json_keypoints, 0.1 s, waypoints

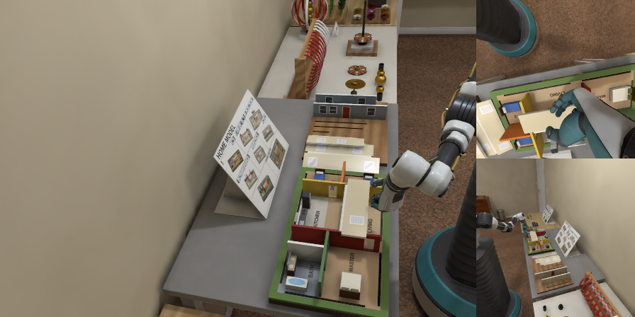R 498 -394 171, -50 -72 -49, 28 40 -87, 26, tips 15 26 124, 24 67 125, 6 67 125, -10 40 66, -22 39 60. Base. Camera 1439 -186 1078, -63 -47 -62, -51 85 -12
{"arm": {"points": [557.9, -307.7, 230.0, 491.5, -402.8, 191.5, 504.5, -384.5, 151.3], "thumb": [15.0, 26.4, 124.4], "index": [23.7, 67.3, 125.5], "middle": [6.5, 67.5, 125.3], "ring": [-10.0, 40.1, 66.1], "little": [-21.6, 39.2, 59.9]}, "base": [0.0, 0.0, 0.000]}

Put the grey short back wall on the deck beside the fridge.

{"arm": {"points": [537.9, -281.6, 215.6, 501.1, -395.7, 192.5, 506.5, -379.9, 150.3], "thumb": [15.0, 26.4, 124.7], "index": [23.9, 67.0, 125.6], "middle": [6.0, 67.5, 125.7], "ring": [-9.8, 40.2, 66.6], "little": [-21.0, 39.1, 59.7]}, "base": [0.1, -0.1, 0.000]}
